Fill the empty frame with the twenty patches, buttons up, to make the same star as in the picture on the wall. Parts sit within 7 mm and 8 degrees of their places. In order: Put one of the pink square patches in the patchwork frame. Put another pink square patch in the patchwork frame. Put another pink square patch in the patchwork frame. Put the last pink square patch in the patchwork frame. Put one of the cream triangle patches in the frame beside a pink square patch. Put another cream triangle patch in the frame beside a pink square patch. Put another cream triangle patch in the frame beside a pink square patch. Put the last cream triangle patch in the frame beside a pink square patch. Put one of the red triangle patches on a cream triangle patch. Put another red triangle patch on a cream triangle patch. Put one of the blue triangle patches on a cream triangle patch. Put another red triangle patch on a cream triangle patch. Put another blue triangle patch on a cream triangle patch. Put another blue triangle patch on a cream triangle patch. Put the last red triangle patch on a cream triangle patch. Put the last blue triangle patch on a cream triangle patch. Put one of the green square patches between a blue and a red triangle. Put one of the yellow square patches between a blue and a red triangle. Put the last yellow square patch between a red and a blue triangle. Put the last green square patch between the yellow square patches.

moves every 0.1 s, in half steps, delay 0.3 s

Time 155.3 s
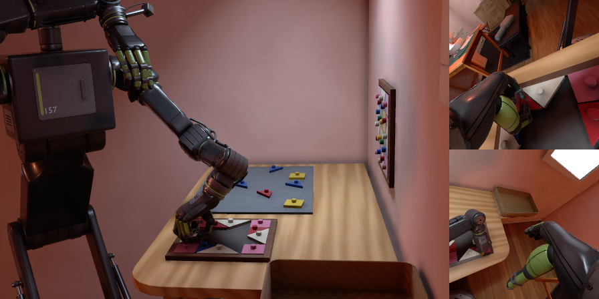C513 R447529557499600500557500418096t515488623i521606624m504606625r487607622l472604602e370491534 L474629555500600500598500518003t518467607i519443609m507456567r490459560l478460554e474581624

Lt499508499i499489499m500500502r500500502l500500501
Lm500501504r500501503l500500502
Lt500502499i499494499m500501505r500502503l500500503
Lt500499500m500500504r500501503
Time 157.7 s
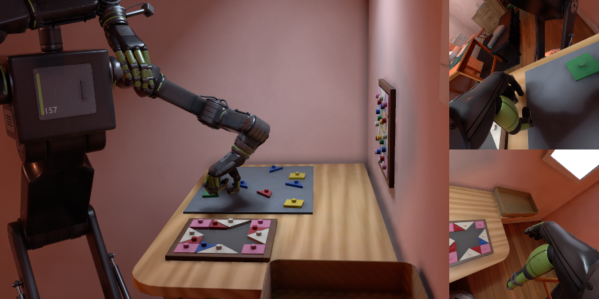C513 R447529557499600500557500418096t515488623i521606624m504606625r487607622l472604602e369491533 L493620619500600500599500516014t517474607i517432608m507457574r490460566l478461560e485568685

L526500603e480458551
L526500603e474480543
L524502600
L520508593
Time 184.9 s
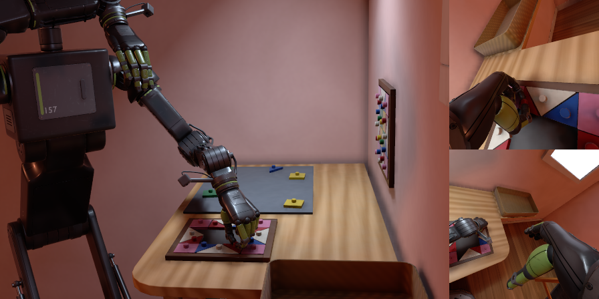C513 R447529557499600500557500418096t515488623i521606624m504606625r487607622l472604602e370491533 L501629542500600500448500585003t517467606i518442608m506455563r490457556l478458551e472588637

Lt500504499i499493499m500502507r500501503l500501503
Lt500501499m500502507r500502507l501502506
Lm500500506r500501505l501501504
L497488500m500500504r500500502l500500503
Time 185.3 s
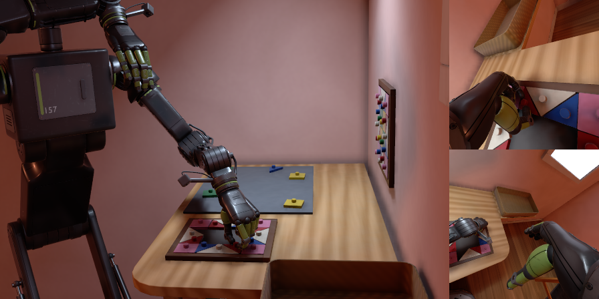C513 R447529557499600500557500418096t515488623i521606624m504606625r487607622l472604602e370491533 L501629542500600500448500585013t518473607i518437608m506455564r490458557l478459552e472588637

L498478504m500500503r500500502l500500502
L501470517500494500500r500500502
L505468535500488500500
L512470561500482500500r500500502l501500501
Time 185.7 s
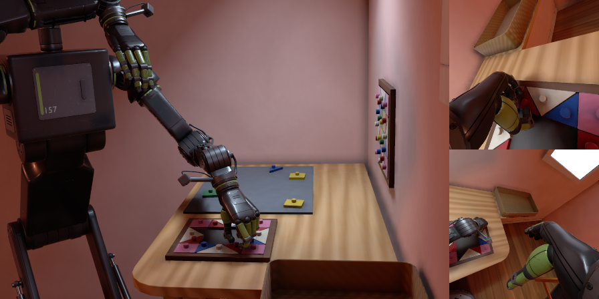C513 R447529557499600500557500418096t515488623i521606624m504606625r487607622l472604602e370491533 L501628542500600500448500585015t518474606i517433607m506457572r490459563l478461557e472588637

L517476585500474500500
L520484598500470500500
L521492605501466502500
L520496608501466502500
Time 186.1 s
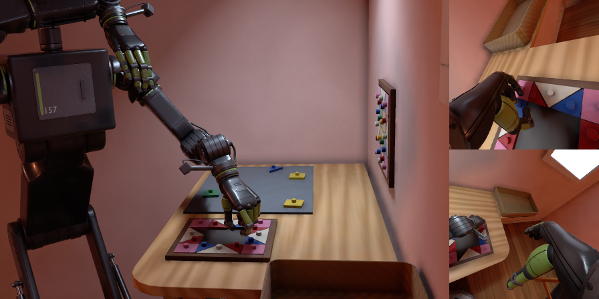C513 R447529557499600500557500418096t515488623i521606624m504606625r487607622l472604602e370491533 L503622550500600500441500581015t518474606i517432607m506457574r490459565l478461559e474588644

L522498607500466500500
L523498608502466499500
L522498610503466500500
L520500608501466502500
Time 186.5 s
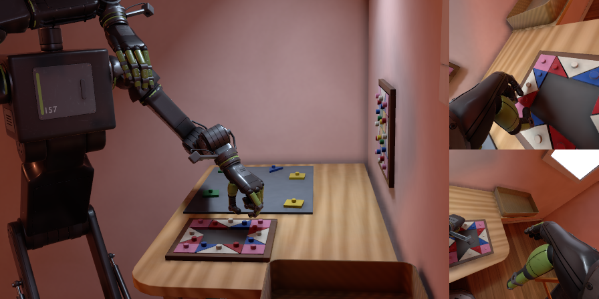C513 R447529557499600500557500418096t515488623i521606624m504606625r487607622l472604602e370491533 L508620573500600499423500564015t518474606i517432607m506457574r490459566l479461560e473590662

L522500607500466500500
L522498607502466499500
L520498608503466500500e478478568
L520498608503466500500
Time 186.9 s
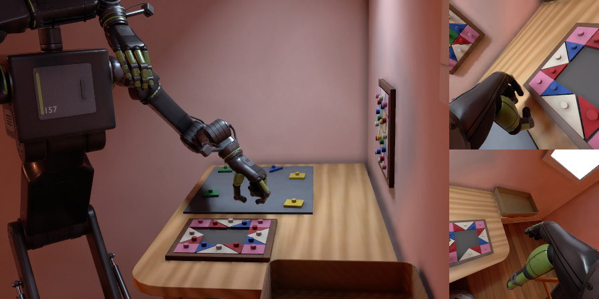C513 R447529557499600500557500418096t515488623i521606624m504606625r487607622l472604602e370491533 L513620597500600499409500542015t518474606i517432607m506457574r490459566l479461560e470587680

L522498610502466499500
L520498608500466500500
L520498608501466502500
L522498607503466500500
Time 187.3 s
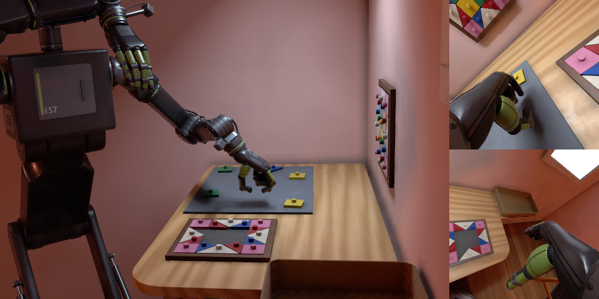C513 R447529557499600500557500418096t515488623i521606624m504606625r487607622l472604602e370491533 L518620621500600500401500517015t518474606i517432607m506457574r490459566l479461560e464583696

L522500607502466499500
L520498608502466499500
L520498608503466500500
L519498607503466500500e474492519
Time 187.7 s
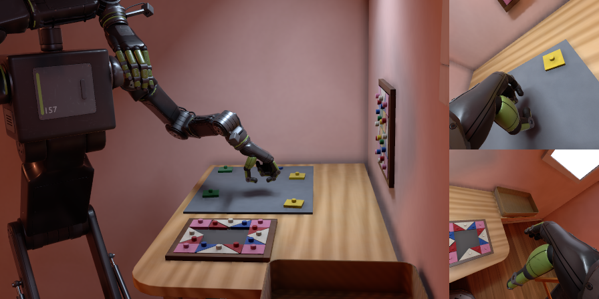C513 R447529557499600500557500418096t515488623i521606624m504606625r487607622l472604602e369491533 L523620645500600500400499491015t518474606i517432607m506457574r490459566l479461560e454581705

L519498607502466499500e477492516
L520498608502466499500e482494513
L522498607502466499500e489496509
L521498605500466500500
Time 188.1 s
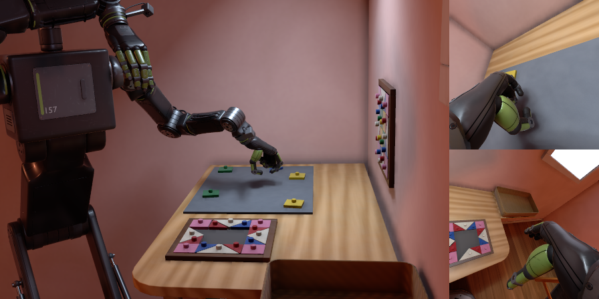C513 R447529557499600500557500418096t515488623i521606624m504606625r487607622l472604602e369491533 L529620668499600500406499466015t518474606i517432607m506457574r490459566l479461560e447580710

L521498605500468500500
L518504600503470500500
L516510588503472500500
L514516567502478499500
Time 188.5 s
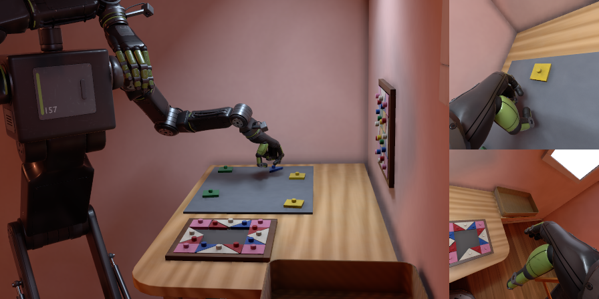C513 R447529557499600500557500418096t515488623i521606624m504606625r487607622l472604602e369491533 L534620692500600499418499443015t518474606i517432607m506457574r490459566l479461560e444579712

L508518543502486499500
L502510522502492499500
hold
hold
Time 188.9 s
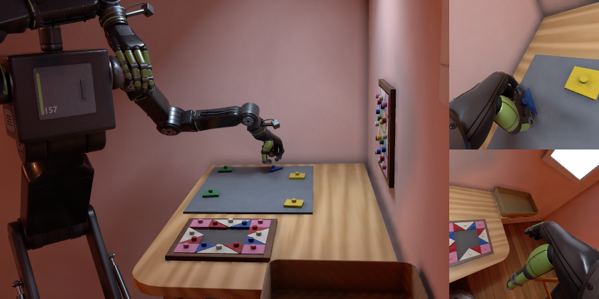C513 R447529557499600500557500418096t515488623i521606624m504606625r487607622l472604602e369491533 L538623712499600499432499427015t518474606i517432607m506457574r490459566l479461560e445579712

hold
hold
hold
hold
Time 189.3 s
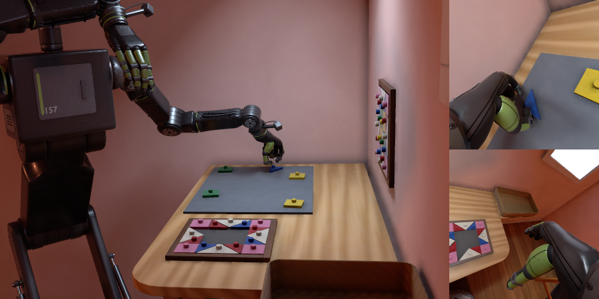C513 R447529557499600500557500418096t515488623i521606624m504606625r487607622l472604602e369491533 L538624715500600500434500425015t518474606i517432607m506457574r490459566l479461560e446579712

L500498497
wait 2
L497496500
hold
L497504500t500495500i501505500
L497514500e500498500
L496518498i500505500
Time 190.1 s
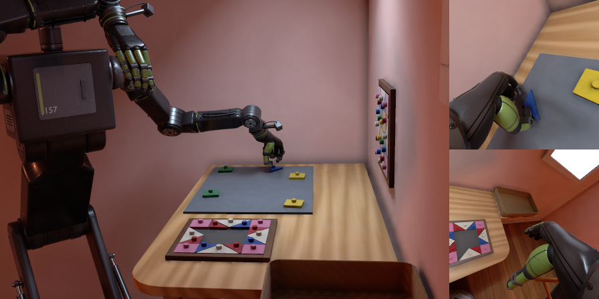C513 R447529557499600500557500418096t515488623i521606624m504606625r487607622l472604602e369491533 L539624714500600500434500425015t518474606i517432607m506457574r490459566l479461560e446579711

L497512500t500498500i500505500
Li500505500
Lt500498500i501505500
Lt500497500i501505500
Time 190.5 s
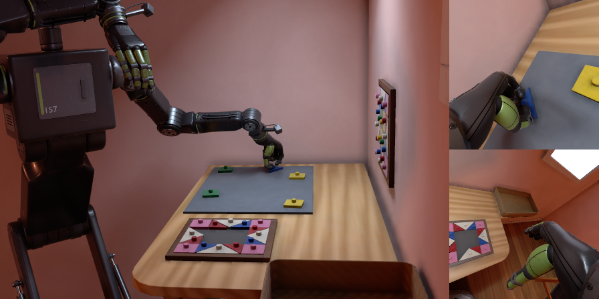C513 R447529557499600500557500418096t515488623i521606624m504606625r487607622l472604602e369491533 L538628714500600500434500425007t518469606i518438608m506457574r490459566l479461560e446579711

Lt500496500i501505500
Lt500500499i500501499
Lt500497497i500503497m500500498r500500498l500500498
L499494498t501496497i501504497m500500497r500500497
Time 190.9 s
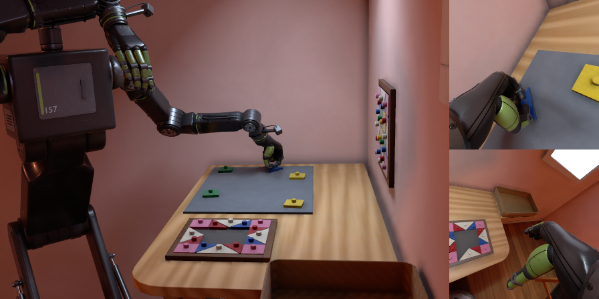C513 R447529557499600500557500418096t515488623i521606624m504606625r487607622l472604602e369491533 L539628714500600500434500425003t518467607i519443608m506457574r490459566l479461560e446579711

L499484498t501495498i501505498m500500497l501500497
L495472491500504500500m500500497r500500497
L489462478500508500500m500500497r500500497l501499497
L478462456500514500500m500500497
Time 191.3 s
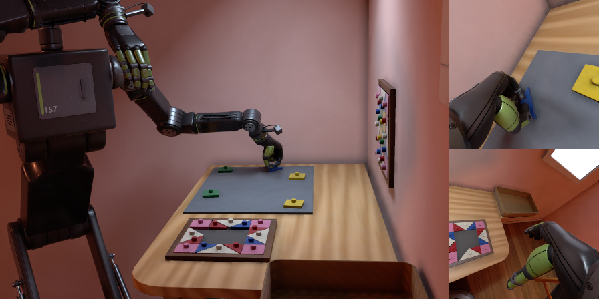C513 R447529557499600500557500418096t515488623i521606624m504606625r487607622l472604602e369491533 L539627714500600500434500425002t518467606i519442608m506457571r490460564l479461558e446579711

L471466431500524500500m500500497r500500497l500500498
L464476413500530500500m500500497l500500498e479498510
L457484403500532500500e481500508
L456492398498534501500m500500497r500499497l500499498e484504503
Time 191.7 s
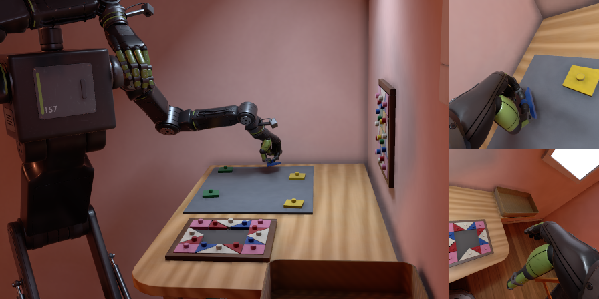C513 R447529557499600500557500418096t515488623i521606624m504606625r487607622l472604602e369491533 L535620707500600500428500431002t518467606i519443608m506457568r490460561l479460555e444579713

L455496397498534501500e490504498
L457498395498534501500e496502498
L458498397498534501500i501506497m500499499r500499499l500499499e503504497
L458498397499536498500e510504494
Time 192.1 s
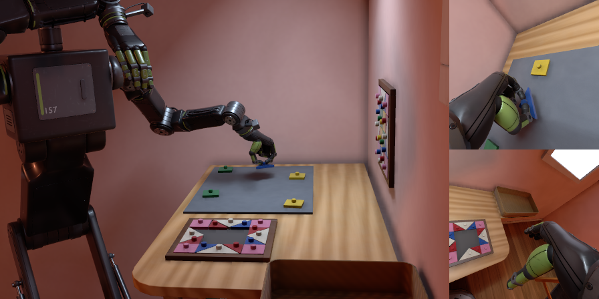C513 R446529557499600500557500418096t515488623i521606624m504606625r487607622l472604602e369491533 L526617685500600501413500451002t518467606i519443608m507457564r490459558l479460552e440579714

L456496398499536498500e515506490
L455496397498534501500m500499500r499499499e525506487
L457498395498534501500e533506483
L458498397498534501500e538508476
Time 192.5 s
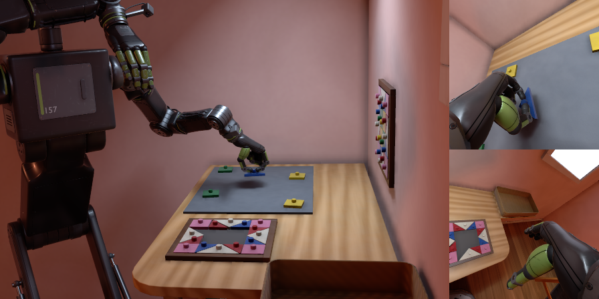C513 R447529557499600500557500418096t515488623i521606624m504606625r487607622l472604602e369491533 L517618663500600501403501476003t518467606i519443608m506456563r490458556l478458551e440580713

L456498398498534501500e541512471
L455498397498534501500e543514464
L455496397500536500500e545516457
L455496397500536500500e543518448
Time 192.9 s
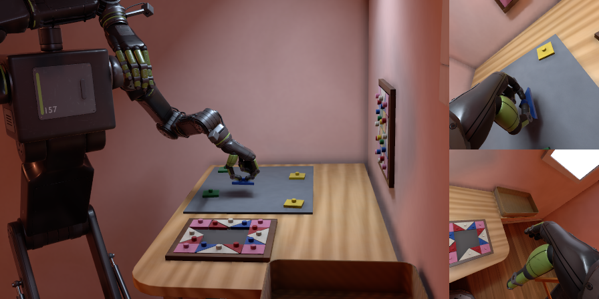C513 R447529557499600500557500418096t515488623i521606624m504606625r487607622l472604602e370491533 L507618640500600501400500501003t518467606i519443608m506455563r490458556l478458551e447581709

L455498397497534500500e539522441
L455496397497534500500
L454498398498534501500
L454498398498534501500
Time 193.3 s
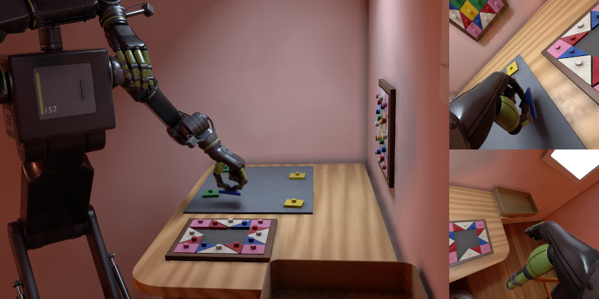C513 R447529557499600500557500418096t515488623i521606624m504606625r487607622l472604602e370491533 L498617617500600501404500528003t518467606i519443608m506455563r490458556l478458551e457585699

L455496397498534501500
L456498401498534501500
L460504408498532501500
L465512425497526500500
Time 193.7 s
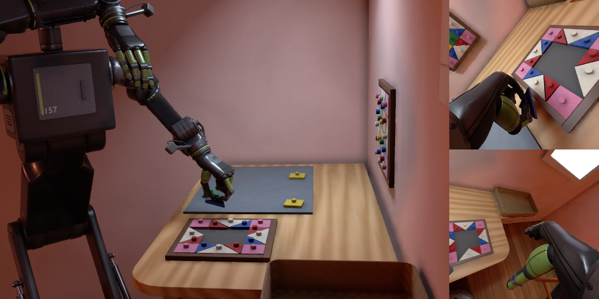C513 R447529557499600500557500418096t515488623i521606624m504606625r487607622l472604602e370491533 L488618594500600501414500552003t518467606i519443608m506455563r490457556l478458551e463591682

L475518448497518500500
L484522472498510501500
L491524489500504500500
L497518500t500497498i501506496r500499500
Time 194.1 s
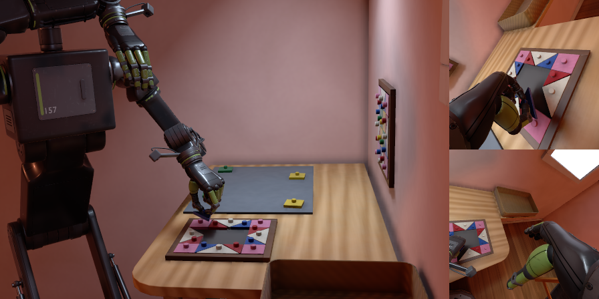C513 R447529557499600500557500418096t515488623i521606624m504606625r487607622l472604602e370491533 L481620576500600500428500569003t518467606i519443608m506455563r490457556l478458551e465595666

hold
L498500501
Lt499498499i500505497
Lt499499500i500504498m500501502r500501502l501501502
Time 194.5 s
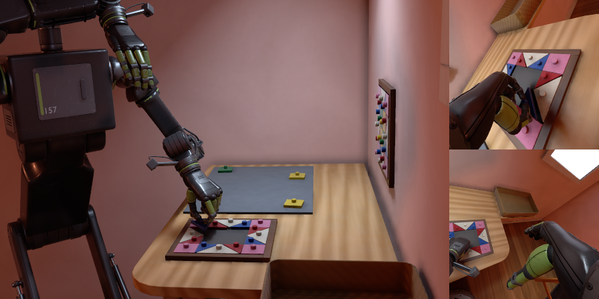C513 R447529557499600500557500418096t515488623i521606624m504606625r487607622l472604602e370491533 L480625573500600501430500571003t518467606i519443608m506455563r490457556l478458551e464596664

L497500500500502500500m500501503r500501503
L496502501500504500500m500501504r500501503l501501503
L496506501500504500500t500499499
L497508500
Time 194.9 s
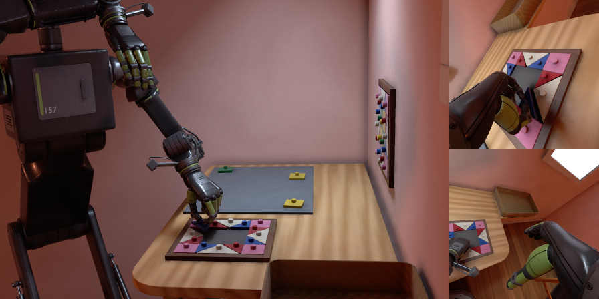C513 R447529557499600500557500418096t515488623i521606624m504606625r487607622l472604602e370491533 L480625573500600500430500571003t518467607i518443608m506456564r490458557l478459552e463596665

L498508501
L497506503
L495506504
L494506505
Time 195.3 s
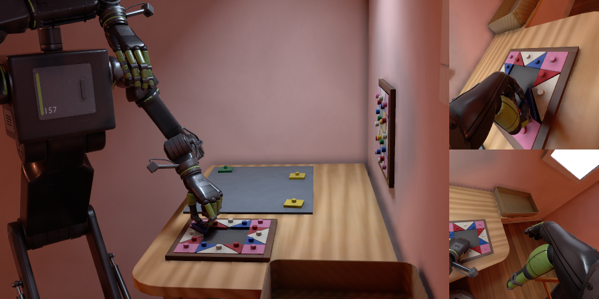C513 R447529557499600500557500418096t515488623i521606624m504606625r487607622l472604602e370491533 L479627573500600501431499573003t518467607i518443608m506456567r490458559l479460554e463596665

L494504505
L495502504
L496500501t500498499
L496500501
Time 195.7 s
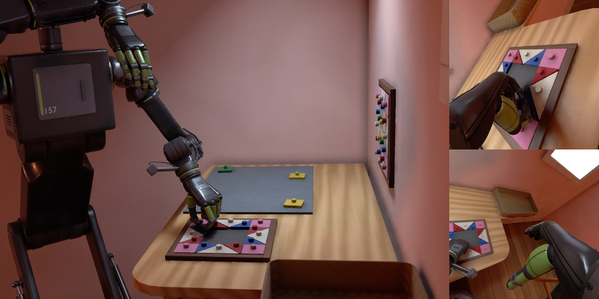C513 R447529557499600500557500418096t515488623i521606624m504606625r487607622l472604602e370491533 L479629574500600501431499573003t518467607i518443608m506456567r490458560l479460554e463596666

Li501504497m500500499
Ll500500499
Lr500500499
Li501505498
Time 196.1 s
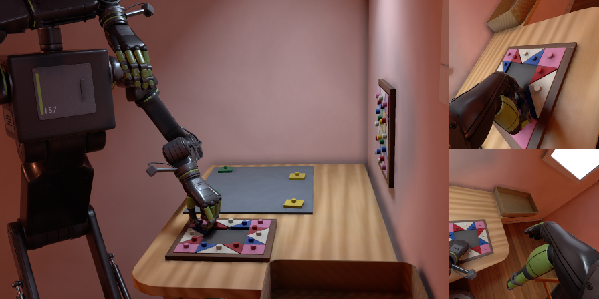C513 R447529557499600500557500418096t515488623i521606624m504606625r487607622l472604602e370491533 L478629574500600501431499573003t518467607i518443608m507456566r490458559l479460554e462597667

Lm500499499
L497498503r500500499l500499499
Lt500497498i501505497
Lm500500499r500499499
Li501506497m500500498r500499499l500500499
Lr500499498
Li501504498r500500499
Lt500499499i500502499m500500501
Lt500501500i500499500r500500501l500500501
Lt500504500i500497500r500500501
Lt500506501i500495500
Lt499508500i499490500m500501504r500501504l500500502
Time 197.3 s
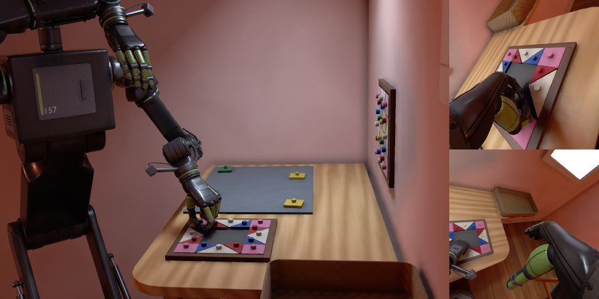C513 R447529557499600500557500418096t515488623i521606624m504606625r487607622l472604602e370491533 L478629574500600501431499573003t518467606i519442608m507455564r490457557l478459552e462597667

Lt499504500i498493500m500501507r500502504l501502503
Li499496500m500501507r500500504l501502504
L497494500t500499500m500500505r500500503l501500503
L497488500r500500502l500499503
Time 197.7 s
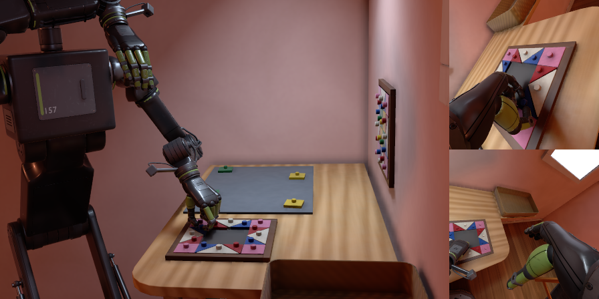C513 R447529557499600500557500418096t515488623i521606624m504606625r487607622l472604602e370491533 L478629575500600501431499573014t518474607i518434608m507456567r490458560l478459554e462597667

L500478503m500500502r500500502l500500502
L503470516499496498500r500500502
L510468534499490498500e512486524
L518472558500482500500r500501501l501500501
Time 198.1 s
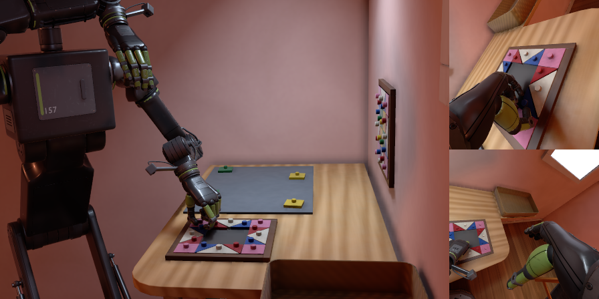C513 R447529557499600500557500418096t515488623i521606624m504606625r487607622l472604602e370491533 L478628575500600501431499573015t517474607i517433608m507457573r490459563l478460558e462597667

L524476582501476502500r500501501
L528484596501472502500
L531492602500470500500
L528496605500470500500l500501500
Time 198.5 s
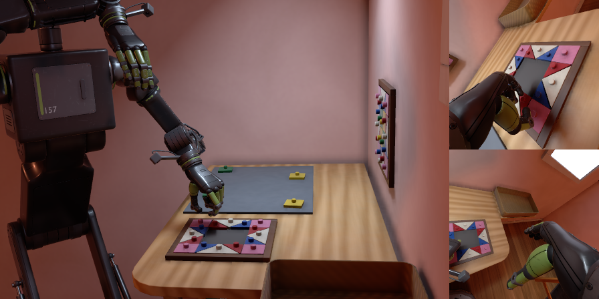C513 R447529557499600500557500418096t515488623i521606624m504606625r487607622l472604602e370491533 L482622584500600500424500565015t517474607i517432608m507457574r490459565l479460559e464594673

L526498606502470499500
L526498606502468499500
L525498607502468499500
L522498607502468499500
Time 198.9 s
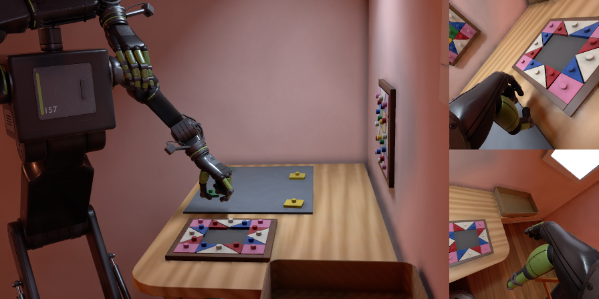C513 R447529557499600500557500418096t515488623i521606624m504606625r487607622l472604602e370491533 L488620607499600499412500547014t517474607i517432608m507457574r490460566l479461559e461587692

L519498607502468499500
L515498608502468499500
L512500610502468499500
L510498609500468500500
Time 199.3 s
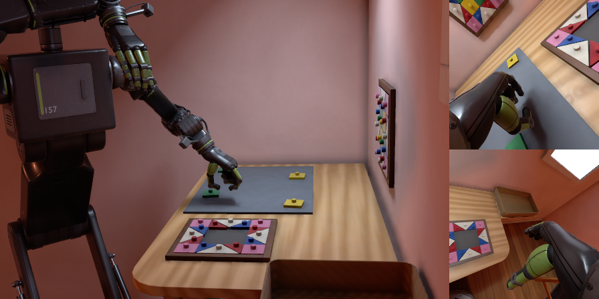C513 R447529557499600500557500418096t515488623i521606624m504606625r487607622l472604602e370491533 L494620630500600500403500524014t517474607i517432608m507457574r490460566l479461559e452579709

L508498609500470500500e406492519
L505498608503470500500e391520495
L499498608503468500500e390534475
L498500606502468499500e404532466
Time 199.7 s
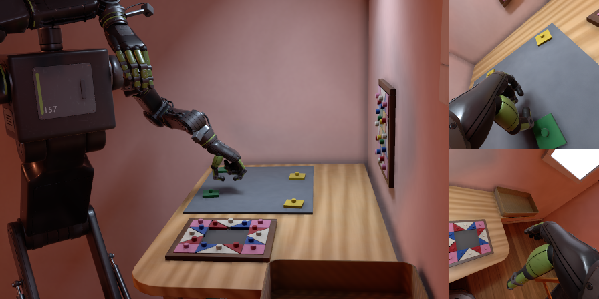C513 R447529557499600500557500418096t515488623i521606624m504606625r487607622l472604602e370491533 L497620654500600499400500501014t517474607i517432608m507457574r490460566l479461559e435572720

L495502606502470499500e428510479
L493498607502470499500
L492498609500468500500
L491498607500468500500
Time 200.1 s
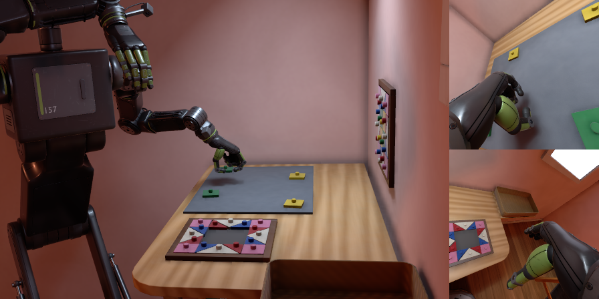C513 R446529557499600500557500418096t515488623i521606624m504606625r487607622l472604602e370491533 L498620679500600500403500477014t517474607i517432608m507457574r490460566l479461559e411577717

L488500607503470500500
L489504598503472500500
L488510588500474500500e484504490
L490518566500480500500e489522478
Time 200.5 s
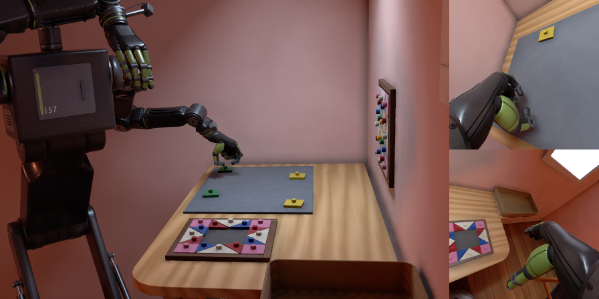C513 R447529557499600500557500418096t515488623i521606624m504606625r487607622l472604602e370491533 L496620703500600500411500455014t517474607i517432608m507457574r490460566l479461559e401574717

L493520542502488499500e496524480
L497512518502494499500
L498504504
hold
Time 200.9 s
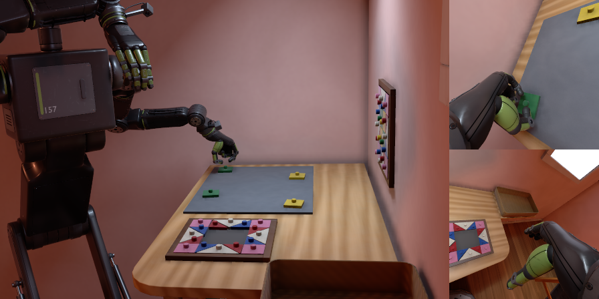C513 R446529558499600500557500418096t515488623i521606624m504606625r487607622l472604602e370491533 L494623720500600499420499440014t517474607i517432608m507457574r490460566l479461559e397574714

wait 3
L500496497
L502496496
hold
hold
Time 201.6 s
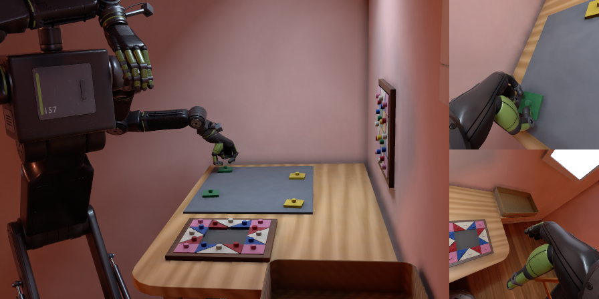C513 R446529557499600500557500418096t515488623i521606624m504606625r487607622l472604602e370491533 L494625722500600500421500439014t517474607i517432608m507457574r490460566l479461559e397576713

hold
L499510498t500495500i500505500
L499520498
L497518500i501505500
